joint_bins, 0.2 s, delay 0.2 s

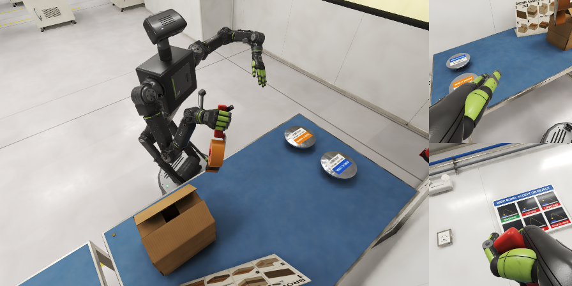R joints 24 12 -7 136 -19 -53 70, 521 -215 1266, 95 29 -10, 28 -65 71, 0, tips 52 69 89, 19 33 76, 6 30 76, -8 25 76, -18 27 83. L joints 57 86 -42 112 118 -74 4, 367 300 1109, -30 -33 -89, -85 52 9, 29, tips 56 -104 74, 27 -144 97, 4 -153 102, -18 -144 98, -39 -120 89. Torso joints 460. Base. Camera 773 -807 1851, -34 57 -75, 87 49 -3

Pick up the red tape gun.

149 128 137 122 117 107 141 0 128 128 128 128 128 128 128 128 128 128 128 128 128 128 128 128 128 128 128 128 128 128 77 128 128 128 128 128 128 128 128 128 128 128 128 128 128 128 128 128 128 128
